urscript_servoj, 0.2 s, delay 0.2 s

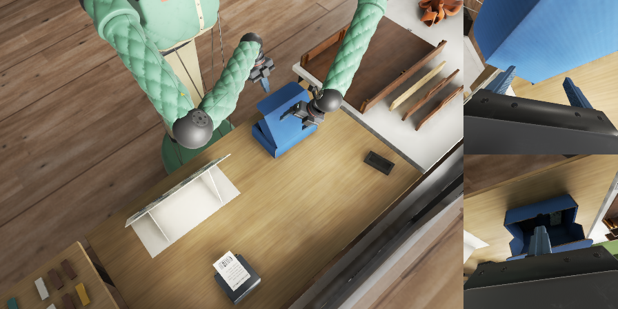R joints 74 3 -115 124 40 -90 128, 415 187 180, 40 8 -91, -5 100 7, 0. L joints 82 47 -114 107 109 -62 5, 605 174 165, -41 -31 -86, 58 64 -50, 96. Torso joints 901. Base. Camera 1163 -440 1333, -43 25 -87, 57 82 -5
servoj([1.2969, 0.0602, -2.0088, 2.1669, 0.6902, -1.5670, 2.2265]) # right
rq_move(255) # right
servoj([1.4303, 0.8273, -1.9854, 1.8662, 1.8988, -1.0770, 0.0841]) # left
rq_move(32) # left
set_torso([0.901])
set_base([0.000, 0.000, 0.0000])

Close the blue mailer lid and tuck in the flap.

servoj([1.2973, 0.0612, -2.0107, 2.1674, 0.6838, -1.5669, 2.2281]) # right
servoj([1.3555, 0.7896, -2.0029, 1.7810, 1.8848, -1.0234, 0.0248]) # left
set_base([0.000, 0.000, 0.0002])
